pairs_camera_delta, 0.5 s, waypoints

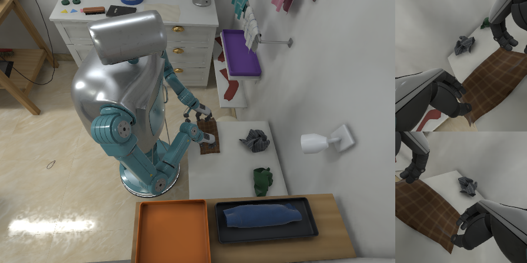R 47 77 1147, -8 51 86, 99 -1 10, 23, tips 15 28 124, 21 66 125, 4 66 125. L 31 -71 1233, -7 51 86, -100 2 -9, 24, tips 15 -27 125, 21 -66 125, 4 -66 125. Base. Camera 1079, 8 -51 -86

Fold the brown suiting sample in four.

R: position x=+2 y=+16 z=-9 rotation rx=+0.0 ry=+0.1 rz=+0.0 grip=+10 thumb thumb_x=+0 thumb_y=-5 thumb_z=+0 index index_x=+0 index_y=+5 index_z=+0 middle middle_x=+0 middle_y=+5 middle_z=+0 | L: position x=+4 y=-6 z=+6 rotation rx=-5.8 ry=+10.8 rz=+6.8 grip=+36 thumb thumb_x=+0 thumb_y=+20 thumb_z=+0 index index_x=+0 index_y=-20 index_z=+0 middle middle_x=+0 middle_y=-21 middle_z=+0 | base forward=+0 left=+0 turn_left=+0.0
